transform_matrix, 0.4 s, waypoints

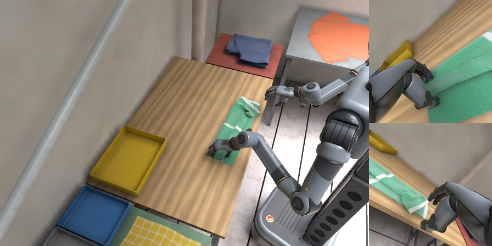R 444 -165 95, 40 10 -91, 89 20 41, 54, tips 17 11 124, 27 82 125, 6 82 124, -16 83 121. L 486 266 22, 3 1 -100, -96 -29 -3, 50, tips 17 -14 123, 27 -80 124, 6 -80 124, -16 -80 121. Base. Camera 77 1040 1234, 42 -51 -75, -77 -64 0
right matrix: -0.225 0.888 0.402 0.444 0.974 0.202 0.099 -0.165 0.007 0.414 -0.910 0.095; gripper: 0.054; thumb: 0.017 0.011 0.124; index: 0.027 0.082 0.125; middle: 0.006 0.082 0.124; ring: -0.016 0.083 0.121
left matrix: 0.286 -0.958 0.028 0.486 -0.958 -0.286 0.010 0.266 -0.001 -0.030 -1.000 0.022; gripper: 0.050; thumb: 0.017 -0.014 0.123; index: 0.027 -0.080 0.124; middle: 0.006 -0.080 0.124; ring: -0.016 -0.080 0.121
base: 0.000 0.000 0.000

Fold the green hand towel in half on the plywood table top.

right middle: 0.006 0.081 0.124; ring: -0.016 0.082 0.121
left matrix: 0.286 -0.958 0.026 0.481 -0.958 -0.286 0.009 0.264 -0.001 -0.028 -1.000 0.021; gripper: 0.023; thumb: 0.018 -0.037 0.119; index: 0.025 -0.067 0.123; middle: 0.006 -0.073 0.123; ring: -0.015 -0.074 0.121
